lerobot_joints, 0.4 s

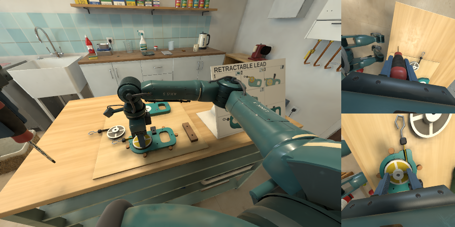R joints 87 22 -84 101 -91 95 -6, 422 -37 39, -1 1 -100, 100 -10 -1, 46. L joints 147 44 -122 106 -51 92 136, 386 207 233, 0 1 -100, 99 -10 0, 29. Torso joints 305. Base. Camera 109 -33 395, 73 -30 -62, -38 -93 0
{"right_j1.pos": 87.0, "right_j2.pos": 22.1, "right_j3.pos": -83.5, "right_j4.pos": 100.7, "right_j5.pos": -91.0, "right_j6.pos": 95.5, "right_j7.pos": -5.9, "right_grip.pos": 42, "left_j1.pos": 146.8, "left_j2.pos": 43.7, "left_j3.pos": -121.9, "left_j4.pos": 106.4, "left_j5.pos": -50.6, "left_j6.pos": 91.5, "left_j7.pos": 135.8, "left_grip.pos": 26, "t1.pos": 305.1, "forward.pos": 0.0, "left.pos": 0.0, "turn_left.pos": 0.0}

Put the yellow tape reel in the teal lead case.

{"right_j1.pos": 89.9, "right_j2.pos": 22.2, "right_j3.pos": -81.2, "right_j4.pos": 99.1, "right_j5.pos": -87.9, "right_j6.pos": 98.3, "right_j7.pos": -7.0, "right_grip.pos": 78, "left_j1.pos": 146.8, "left_j2.pos": 43.6, "left_j3.pos": -121.9, "left_j4.pos": 106.3, "left_j5.pos": -50.6, "left_j6.pos": 91.6, "left_j7.pos": 135.8, "left_grip.pos": 0, "t1.pos": 305.2, "forward.pos": 0.0, "left.pos": 0.0, "turn_left.pos": 0.0}
